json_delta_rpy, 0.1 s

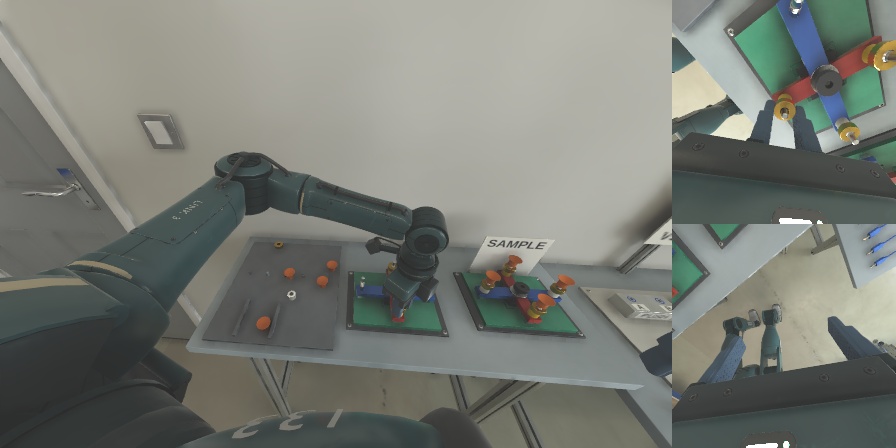R 331 -279 258, 0 0 -100, 0 -100 0, 110. L 418 23 72, 0 0 -100, 92 -40 0, 25. Base. Camera 108 37 505, 72 33 -61, 42 -91 0

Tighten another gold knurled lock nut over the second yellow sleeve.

{"left": {"position": {"x": -0.8, "y": 0.4, "z": 0.0}, "rotation": {"roll": -0.1, "pitch": -0.1, "yaw": -13.2}, "grip": 0.00}}
